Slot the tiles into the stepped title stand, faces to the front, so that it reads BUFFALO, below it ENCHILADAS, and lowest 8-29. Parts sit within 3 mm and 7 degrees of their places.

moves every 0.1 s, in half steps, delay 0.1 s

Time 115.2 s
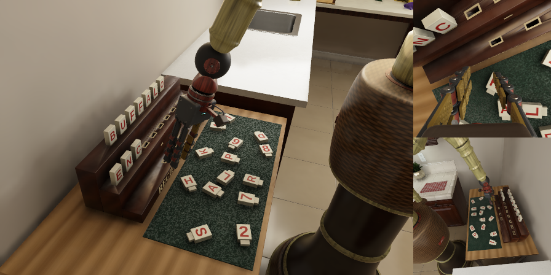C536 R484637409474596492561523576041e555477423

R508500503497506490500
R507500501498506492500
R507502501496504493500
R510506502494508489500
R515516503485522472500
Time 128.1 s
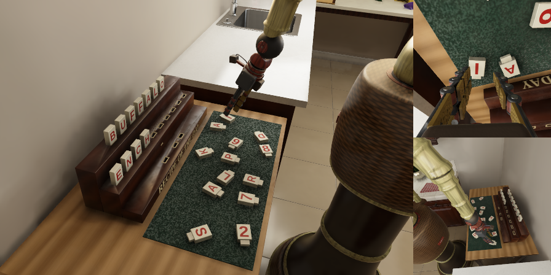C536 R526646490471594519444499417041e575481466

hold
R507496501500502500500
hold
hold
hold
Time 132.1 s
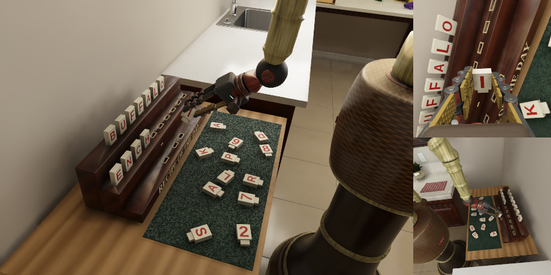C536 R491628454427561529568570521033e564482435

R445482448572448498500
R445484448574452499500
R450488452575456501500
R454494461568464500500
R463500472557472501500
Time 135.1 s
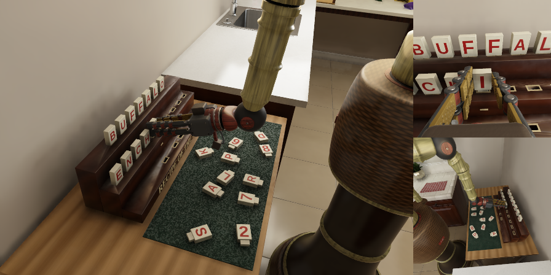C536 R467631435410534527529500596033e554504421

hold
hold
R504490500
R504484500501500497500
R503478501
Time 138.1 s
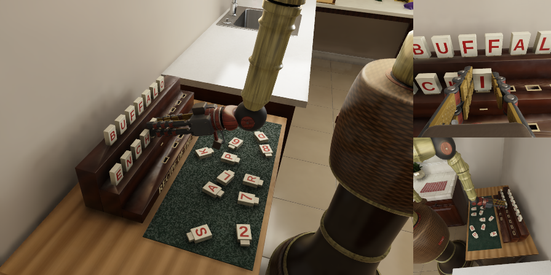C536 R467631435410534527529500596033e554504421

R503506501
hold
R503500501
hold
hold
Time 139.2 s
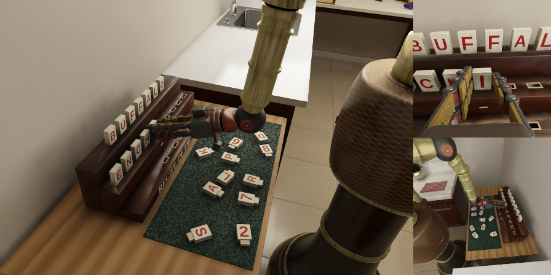C536 R467633436410534527529500596040e553506421

hold
hold
R514492497
R532484492
R546480485503496492500
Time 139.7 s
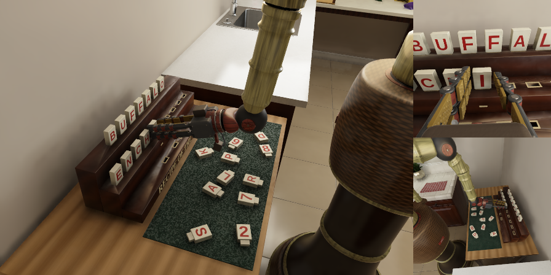C536 R469632435410534527529500596042e553506421

R551478482507486478500
R552482479508476464500
R555492476509470452500
R555500471510466445500
R557506467506462443500
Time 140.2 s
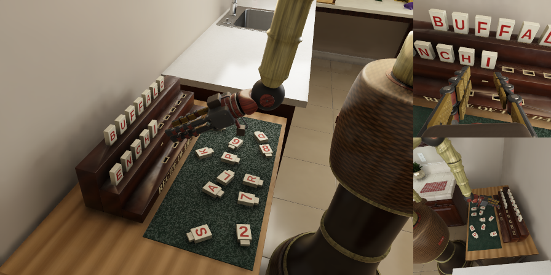C536 R483630429420558514508488599042e560489423

R558510465500462441500
R560514464498464440500
R551510473499470451500
R534506487503482467500
R521504493505488479500
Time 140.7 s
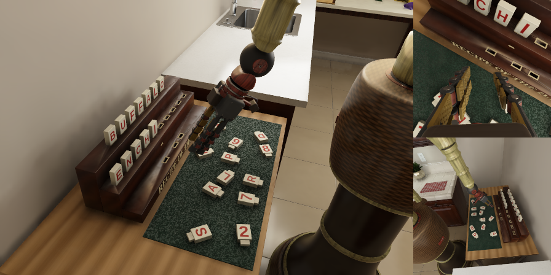C536 R497633421454589496473491596042e567473429

R516502492503490485500
R516502492503492485500
R519502492504492486500
R515500490504490486500
R518504491503490485500
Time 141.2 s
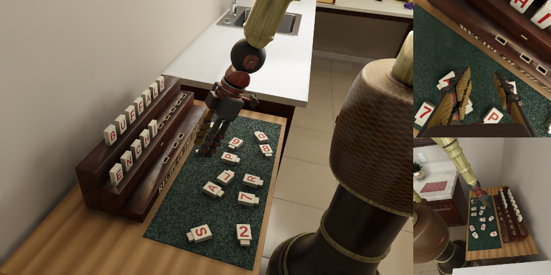C536 R501635418468595496463492593042e566472428

R528512485509482475500
R544522477520470460500
R550528474527462452500
R548530475530460450500
R539530479529462457500
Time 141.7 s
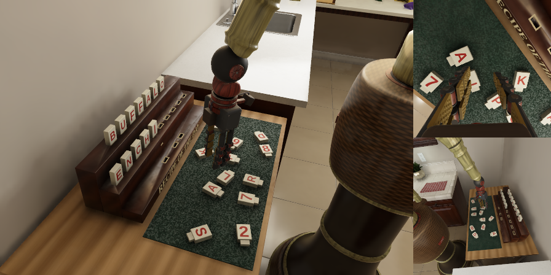C536 R510640413500600507439494579042e561477421

R529530487524466465500
R523528492516474475500
R516526496510484485500
R509516500505492493500
hold
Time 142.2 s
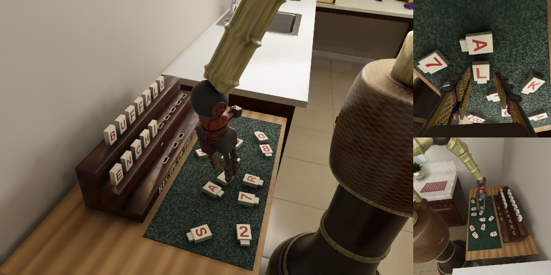C536 R516649410521594527421500562042e554491409

hold
hold
hold
R502498499
R501498497
hold
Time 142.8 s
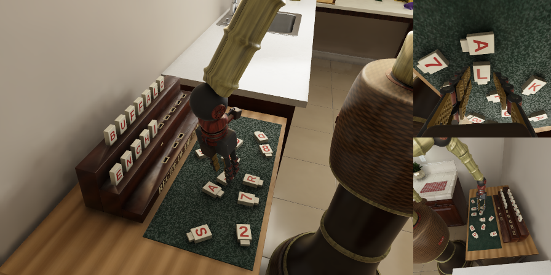C536 R516649410521594527421500561042e554493409

hold
hold
R504504503
R505512504
R505522504
R503526501500500500483
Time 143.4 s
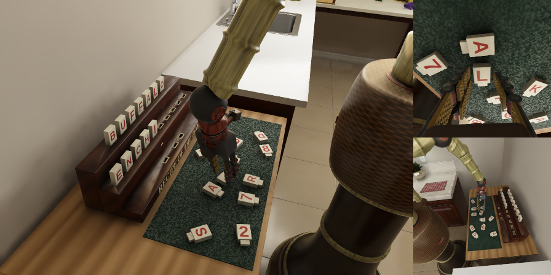C536 R516651410521594527421500561042e553494409

R504516500
hold
hold
hold
hold
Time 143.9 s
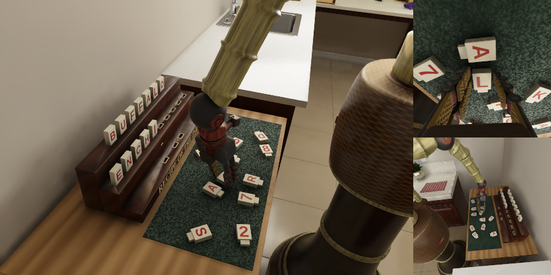C536 R516655410521594527421500561039e552497408

hold
hold
hold
hold
R503494501
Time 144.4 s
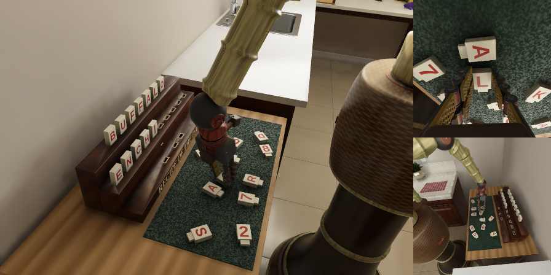C536 R516655410521594527421500561033e552497408

R503476501
R501456502497502504500
R495448507489514510500
R490452515481528519500
R477454526470538529500
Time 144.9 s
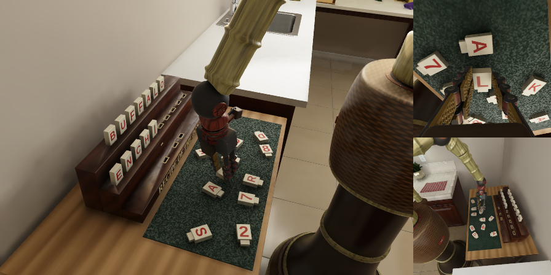C536 R515648411519595523424499565033e555490411

R465454532466542538500
R456454541472542546500
R451454549482542552500
R447456550486540555500
R445458550487536557500
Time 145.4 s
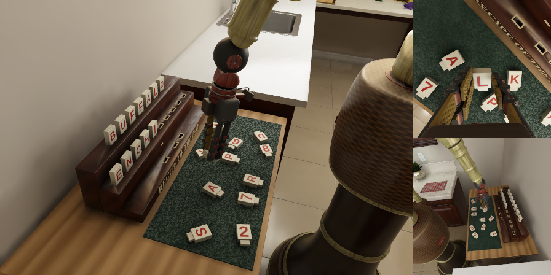C536 R505637420485599498454495588033e563473428

R442460553487534557500
R440464559489534556500
R440468557494536557500
R443472555500536559500
R446476551501538558500
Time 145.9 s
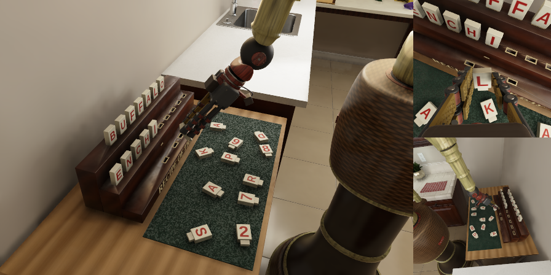C536 R488627434437578501490491599033e566473435

R448482548499536557500e452582482
R456490541496532552500
R463498533495526546500
R473506521496518531500
R484510513499512519500
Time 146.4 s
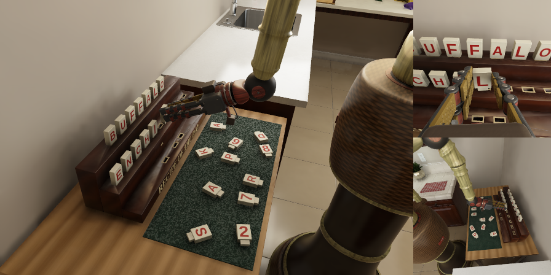C536 R474624446412542523524497597033e557492432

R494506506
hold
R502496499
hold
hold
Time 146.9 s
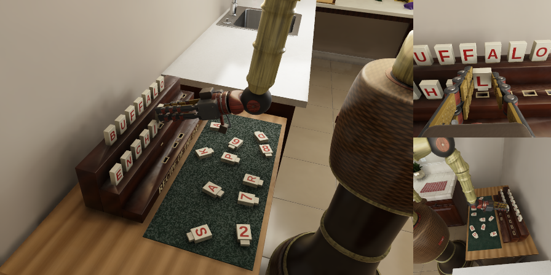C536 R472626448410534527529499596033e554498431

R504500498498500496500
R507500496497500495500
R505502497
R504504498
R502506499
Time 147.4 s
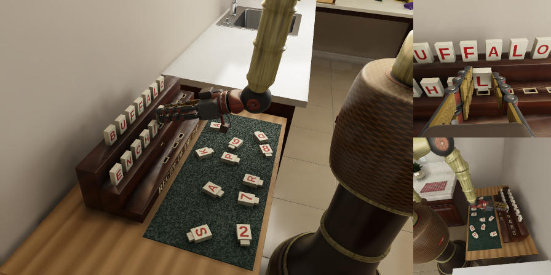C536 R472627448411537527529500596033e555498431

R503506501
R503506501
R504506500
R504506500
R503504501
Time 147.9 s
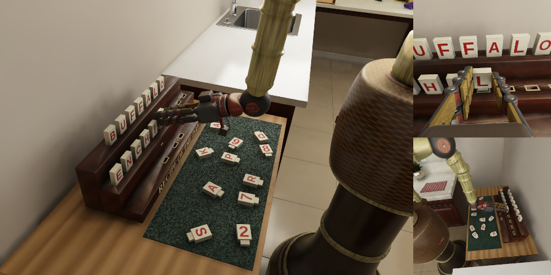C536 R472630447411537527529500596033e554500431

R503506501
R500506500
R502506499
R503504501
R503502501
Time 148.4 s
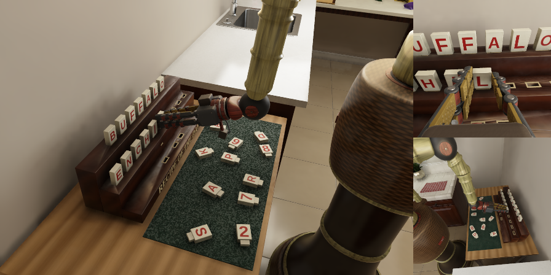C536 R472632448411537527529500596033e553502430

hold
hold
R502500499500500500510
R502500499500500500509
hold
hold
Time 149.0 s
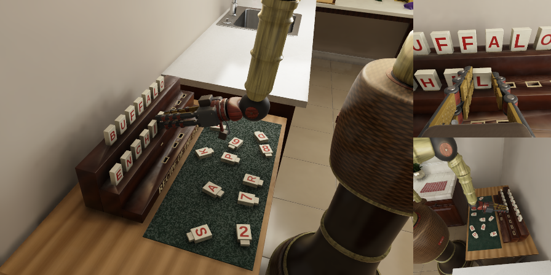C536 R472632448411537527529500596033e553503430

hold
hold
R515488499
R535482493
R547478482494496492500
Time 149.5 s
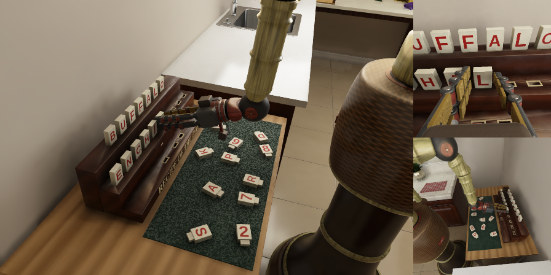C536 R472633447411537527529500596042e553503430

R550478471487490480500
R547482460478488466500
R545496449470488452500
R545504440466490444500
R544510434464492440500
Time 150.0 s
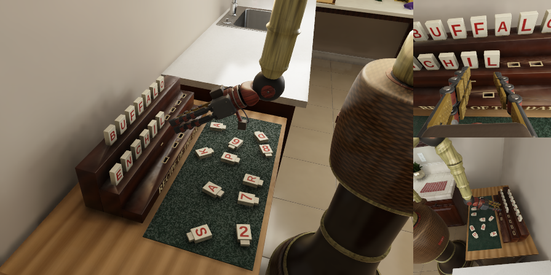C536 R485629438421560513522508597042e561485431

R542514435470498439500
R542518435481504438500
R541522431489506436500
R541528431497508434500
R540532434497514434500
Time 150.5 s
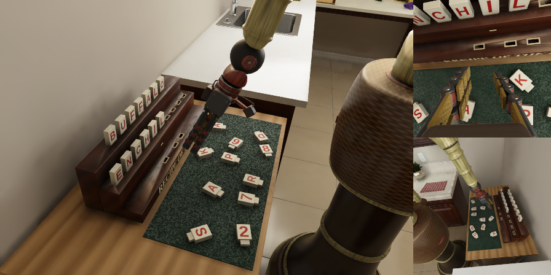C536 R496635420465593496530516594042e564474429

R534534441489518436500
R531534447480522441500
R524532460480522449500
R517528473482520462500
R511526483488514477500
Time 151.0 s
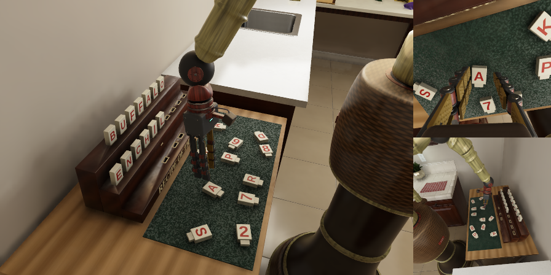C536 R504644405518598488550502587042e552489424

R509520491493508488500
R504510495
R502500499
hold
hold
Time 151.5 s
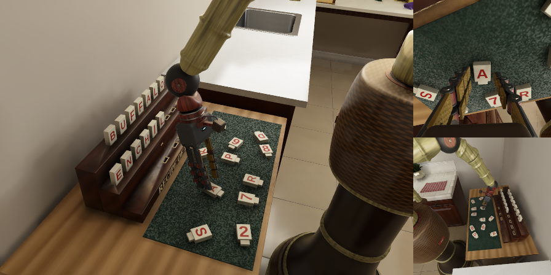C536 R505649403529594481556500583042e547497425

hold
hold
R504496503
hold
R503496501
hold
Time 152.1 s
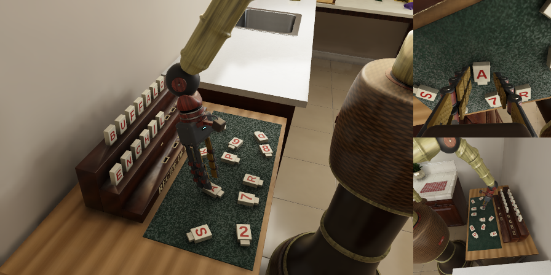C536 R505649403528594481556500583042e547497425

hold
R503502501
R503510501
R502522499
R502526499500500500483
R503518501
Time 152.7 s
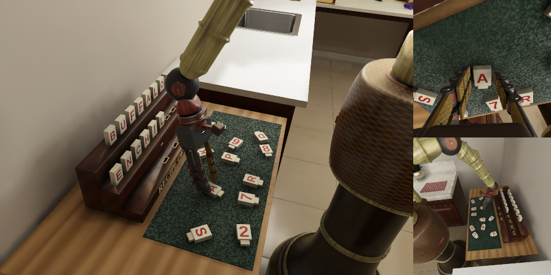C536 R505653403528594481556500583042e547500425

hold
hold
hold
R504496500
hold
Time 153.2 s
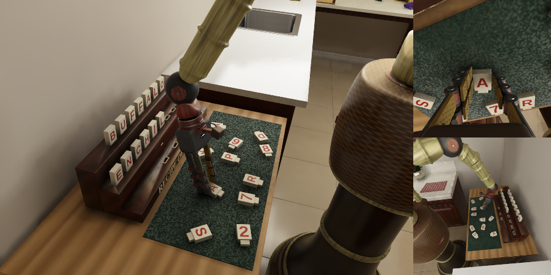C536 R505655403528594481556500583034e546502425

hold
hold
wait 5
R503486501
R503464501
R499446507502496508500
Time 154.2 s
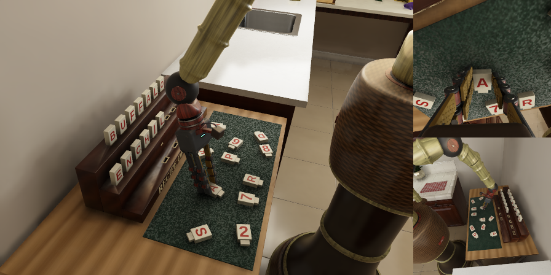C536 R505654403529594481556500583033e546501425

R493444522506488524500
R486448541510482540500
R477448560515480553500
R470448572518482560500
R466450581518484563500
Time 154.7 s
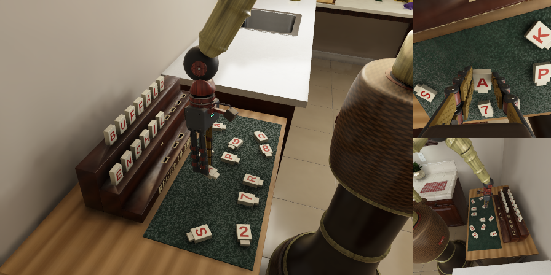C536 R501641411503599489545509589033e556482427

R462452583517488561500
R459454589515492562500
R457458590518494563500
R460464600525498564500
R459468594530502561500
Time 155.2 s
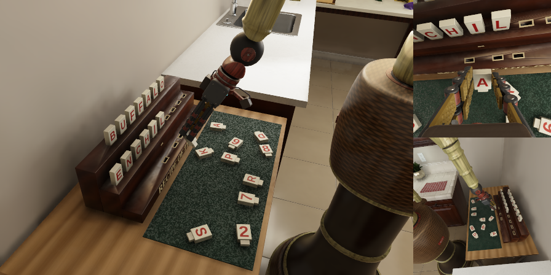C536 R490629434449586500528517595033e566472436

R457472590534506559500
R459478581534508556500
R467490565531508549500
R472498551523508540500
R479508534514506527500
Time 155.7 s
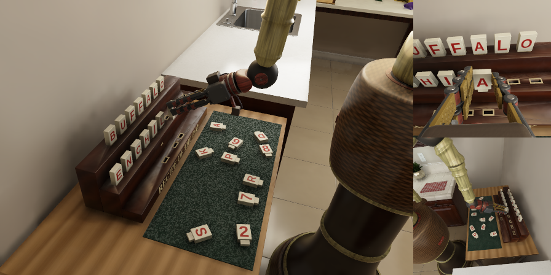C536 R479624456414547521526504597033e559488441

R488510520507504514500
R497506508
hold
Re453504497
Re453502497
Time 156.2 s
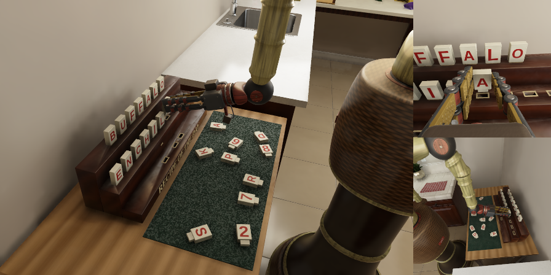C536 R475626461410535527528500596033e555498442

Re453502497
Re453502497
Re453504500
R503498501501500502500
Re453502497
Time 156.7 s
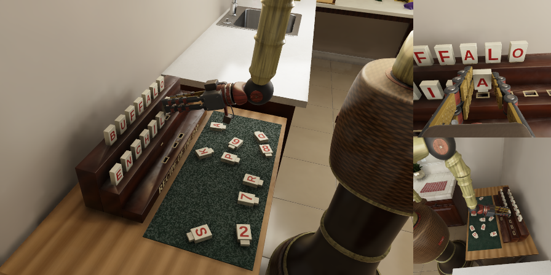C536 R475626461410535527528500596033e555498442

R502496499
hold
R503496501
R506498499499500498500
R508500498500500496500
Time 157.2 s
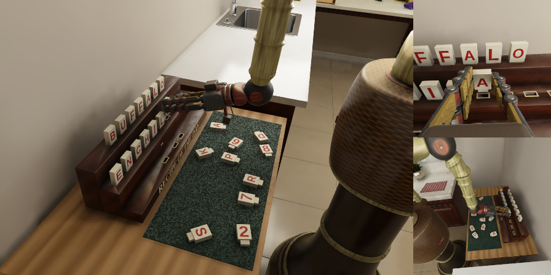C536 R475626461410534527528500596033e554498442

R505502497
R503504501499502498500
R503506501
R503506501
R503506501
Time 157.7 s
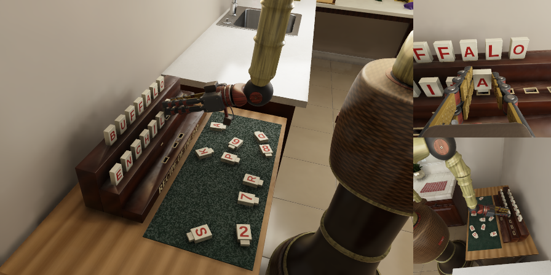C536 R475628460411536527529500596033e554498441

R503506501
R503506501
R503508501
R501506502
R503506501
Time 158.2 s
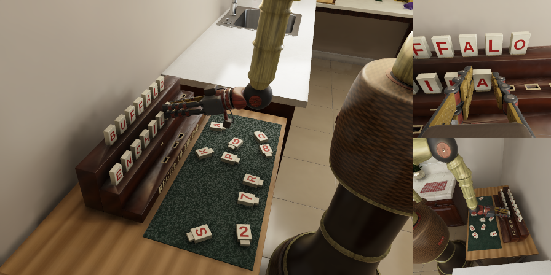C536 R475631460411536527529500596033e553501441

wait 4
R503498501500500500510
R503498501500500500509
hold
hold
hold
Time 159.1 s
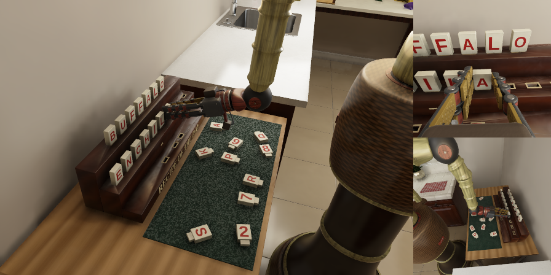C536 R475632460411536527529500596033e553502441

hold
hold
hold
R512492498
R530484493
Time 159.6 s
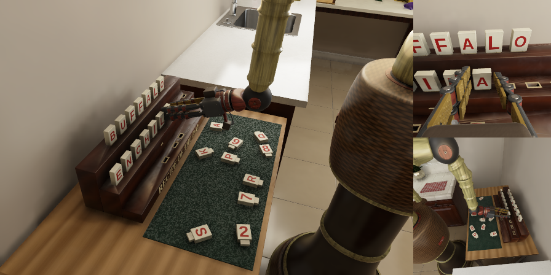C536 R475632460411536527529500596042e553502441

R546478489506496494500
R558478490520490483500
R567484494534484471500
R576492498547476460500
R580500501553470451500
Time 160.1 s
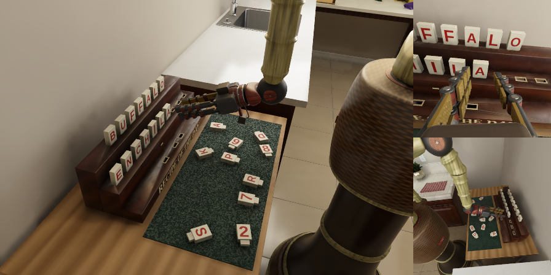C536 R488628458414543527522483596042e557493440

R583504504554466449500
R585508503552464448500
R586512504550462449500
R586514504547458448500
R584516505543456448500
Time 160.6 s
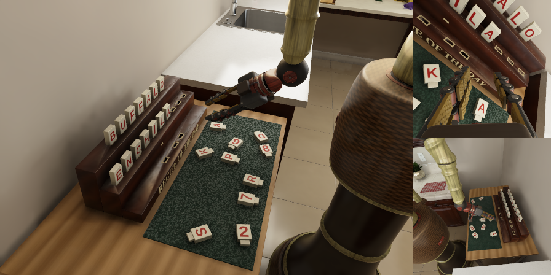C536 R510630459431566528474441576042e564479439

R585518507540454447500
R583520508537450446500
R582522506535448446500
R580526505530448446500
R578528506528446447500
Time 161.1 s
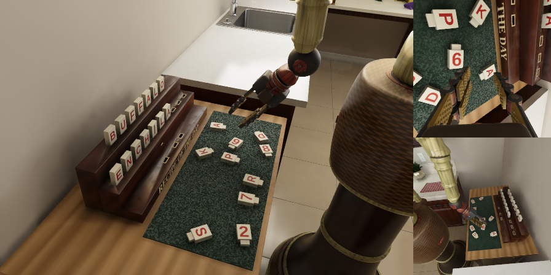C536 R532636460455584530420447529042e566472440

R574532506524442447500
R566534506520446449500
R553532506514452454500
R538530503508462464500
R526526502504476478500
